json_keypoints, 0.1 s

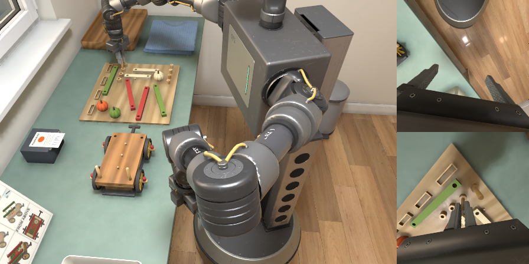R 491 -669 836, 0 1 -100, -74 -67 0, 9. L 364 298 940, 0 0 -100, -41 91 0, 110. Base. Camera 451 776 1761, -17 -67 -72, -97 24 0
{"right": {"points": [491.2, -669.4, 956.4, 502.0, -659.2, 836.5, 480.7, -678.4, 836.4]}, "left": {"points": [363.9, 298.4, 1059.9, 337.8, 357.4, 939.6, 390.6, 238.6, 940.1]}, "base": [0.0, 0.0, 0.000]}

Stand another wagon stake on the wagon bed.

{"right": {"points": [491.1, -669.7, 968.2, 498.9, -662.2, 848.3, 484.1, -675.6, 848.1]}, "left": {"points": [364.1, 298.4, 1059.8, 337.9, 357.3, 939.6, 390.7, 238.5, 940.1]}}
